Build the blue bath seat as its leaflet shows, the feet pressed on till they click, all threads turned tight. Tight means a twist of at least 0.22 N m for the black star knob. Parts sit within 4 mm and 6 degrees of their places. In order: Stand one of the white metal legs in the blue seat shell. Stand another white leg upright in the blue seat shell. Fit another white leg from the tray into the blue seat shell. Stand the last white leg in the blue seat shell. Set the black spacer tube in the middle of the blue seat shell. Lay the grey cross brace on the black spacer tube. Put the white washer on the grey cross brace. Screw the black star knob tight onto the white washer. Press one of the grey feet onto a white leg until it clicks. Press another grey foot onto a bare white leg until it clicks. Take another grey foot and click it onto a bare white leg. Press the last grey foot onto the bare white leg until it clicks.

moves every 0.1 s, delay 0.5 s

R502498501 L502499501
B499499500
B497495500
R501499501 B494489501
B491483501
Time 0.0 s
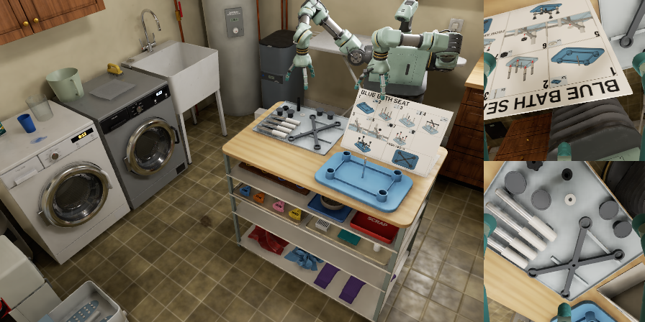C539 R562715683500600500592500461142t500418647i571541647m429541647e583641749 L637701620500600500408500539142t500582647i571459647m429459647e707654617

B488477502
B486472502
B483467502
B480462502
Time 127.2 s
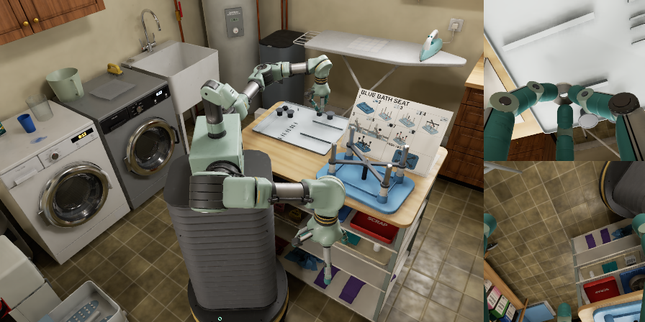C539 R539707402500600500501500600142t500418647i571541647m429541647e469634396 L580736642500600500410500544015t500513646i515492646m486493646e510688651

L519470435499499500500
L519473434
L519477433
L519481432
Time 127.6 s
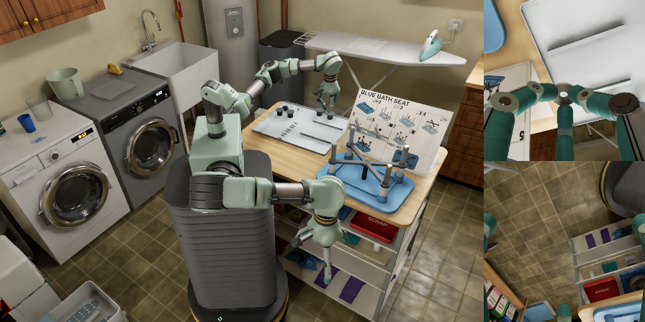C539 R539707402500600500501500600142t500418647i571541647m429541647e469634396 L588723620500600500410500544015t500513646i515492646m486493646e522679641

L520488431
L520495431
L520504431
L520511432
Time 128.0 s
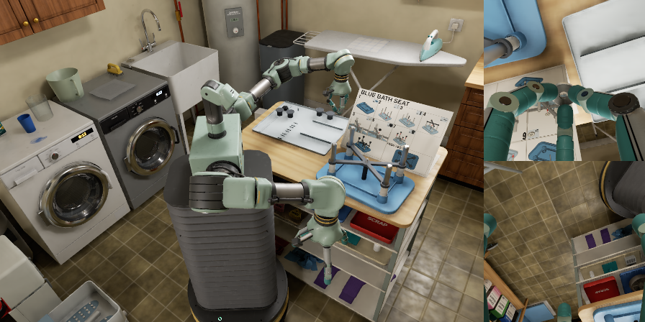C539 R539707402500600500501500600142t500418647i571541647m429541647e469634396 L594715602500600500410500544015t500513646i515492646m486493646e531675632

L519520434
L518528438
L516535442
L515539448
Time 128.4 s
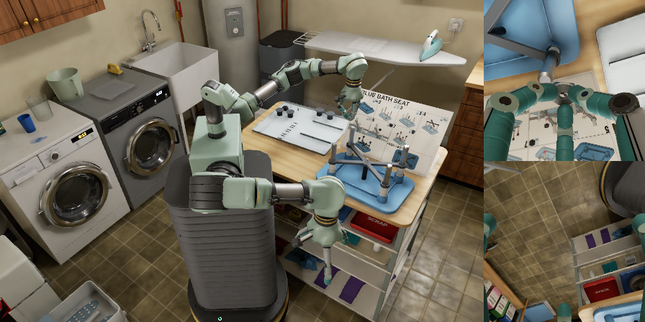C539 R539707402500600500501500600142t500418647i571541647m429541647e469634396 L602711577500600500410500543015t500513646i515492646m486493646e544671612

L512536457500500499500
L509529468
L505519479
L502511488
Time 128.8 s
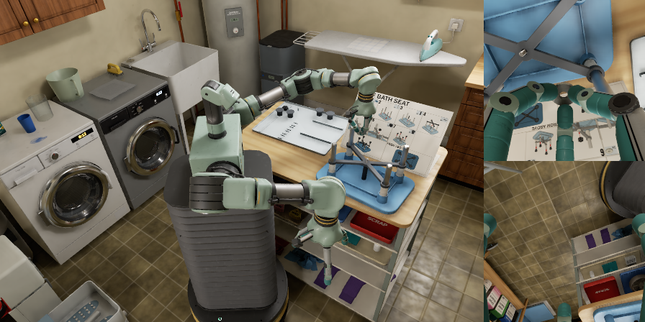C539 R539707401500600500501500600142t500418647i571541647m429541647e469634396 L608718558500600500410500543015t500513646i515492646m486493646e550674599

L500506494
hold
hold
L499499501
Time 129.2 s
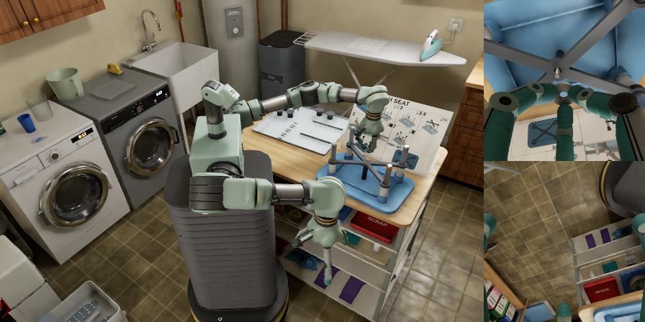C539 R539707401500600500501500600142t500418647i571541647m429541647e469634396 L613730544500600500410500543015t500513646i515492646m486493646e556682584

hold
hold
hold
hold
